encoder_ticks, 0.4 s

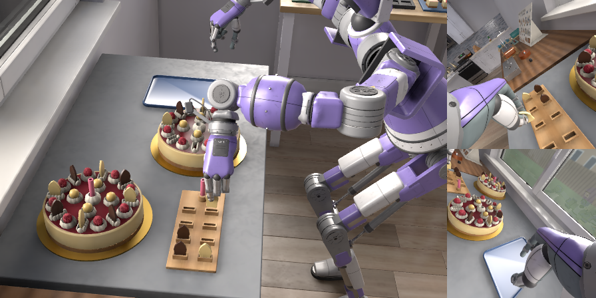R joints 138 65 -84 128 -100 74 -134, 477 -173 971, 0 0 -100, 94 34 0, 25, tips 15 19 125, 15 75 126, 6 43 74, -10 40 66. L joints 147 59 -115 88 66 -96 107, 566 442 913, 0 0 -100, -17 -99 0, 0, tips 15 -38 124, 17 -54 126, 6 -44 67, -10 -41 60. Torso joints 300. Base. Camera 678 1414 1756, -11 -80 -59, -99 10 4
3621,2792,1089,3508,909,2894,523,25,15,19,125,15,75,126,6,43,74,-10,40,66,3721,2714,743,3052,2802,955,3261,0,15,-38,124,17,-54,126,6,-44,67,-10,-41,60,300,0,0,2048

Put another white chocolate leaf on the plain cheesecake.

3619,2793,1088,3509,907,2892,524,25,15,19,125,15,74,126,6,43,74,-10,40,66,3728,2648,798,3178,2872,822,3426,0,16,-42,123,18,-49,124,6,-43,68,-10,-41,60,301,0,0,2048
